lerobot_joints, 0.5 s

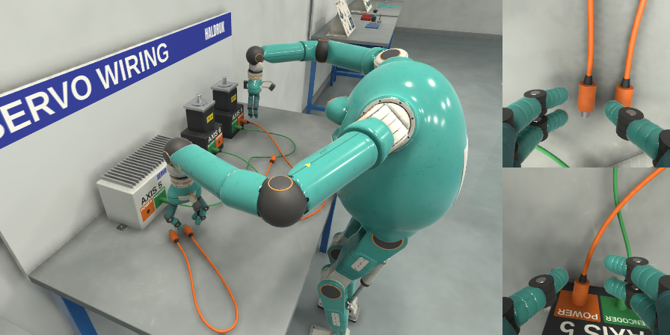R joints 82 54 -64 87 87 -92 -54, 523 -203 100, 0 0 -100, -23 97 0, 32, tips 0 -25 146, 12 24 147, -12 24 146. L joints 48 81 -40 95 87 -83 -100, 452 436 55, 5 -4 -100, 55 84 -1, 31, tips 0 25 146, 12 -24 147, -12 -24 147. Torso joints 479. Base. Camera 20 980 699, 33 -75 -57, -92 -40 0
{"right_j1.pos": 82.5, "right_j2.pos": 54.1, "right_j3.pos": -64.0, "right_j4.pos": 86.7, "right_j5.pos": 87.0, "right_j6.pos": -91.9, "right_j7.pos": -53.8, "right_grip.pos": 25, "right_thumb_x.pos": 0.0, "right_thumb_y.pos": -24.9, "right_thumb_z.pos": 145.8, "right_index_x.pos": 11.5, "right_index_y.pos": 23.9, "right_index_z.pos": 147.0, "right_middle_x.pos": -11.5, "right_middle_y.pos": 24.0, "right_middle_z.pos": 146.5, "left_j1.pos": 48.0, "left_j2.pos": 81.2, "left_j3.pos": -39.9, "left_j4.pos": 94.5, "left_j5.pos": 86.9, "left_j6.pos": -83.4, "left_j7.pos": -99.9, "left_grip.pos": 25, "left_thumb_x.pos": 0.0, "left_thumb_y.pos": 24.7, "left_thumb_z.pos": 145.7, "left_index_x.pos": 11.5, "left_index_y.pos": -23.6, "left_index_z.pos": 146.6, "left_middle_x.pos": -11.5, "left_middle_y.pos": -23.9, "left_middle_z.pos": 147.0, "t1.pos": 479.5, "forward.pos": 0.0, "left.pos": 0.0, "turn_left.pos": 0.0}

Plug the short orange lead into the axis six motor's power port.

{"right_j1.pos": 76.3, "right_j2.pos": 73.5, "right_j3.pos": -57.8, "right_j4.pos": 111.4, "right_j5.pos": 93.5, "right_j6.pos": -92.8, "right_j7.pos": -48.0, "right_grip.pos": 25, "right_thumb_x.pos": 0.0, "right_thumb_y.pos": -24.8, "right_thumb_z.pos": 145.9, "right_index_x.pos": 11.5, "right_index_y.pos": 23.7, "right_index_z.pos": 147.0, "right_middle_x.pos": -11.5, "right_middle_y.pos": 24.5, "right_middle_z.pos": 146.8, "left_j1.pos": 48.1, "left_j2.pos": 80.7, "left_j3.pos": -40.2, "left_j4.pos": 94.2, "left_j5.pos": 86.3, "left_j6.pos": -83.1, "left_j7.pos": -99.8, "left_grip.pos": 25, "left_thumb_x.pos": 0.0, "left_thumb_y.pos": 24.3, "left_thumb_z.pos": 145.7, "left_index_x.pos": 11.5, "left_index_y.pos": -23.7, "left_index_z.pos": 146.6, "left_middle_x.pos": -11.5, "left_middle_y.pos": -24.0, "left_middle_z.pos": 147.0, "t1.pos": 479.5, "forward.pos": 0.0, "left.pos": 0.0, "turn_left.pos": 0.0}
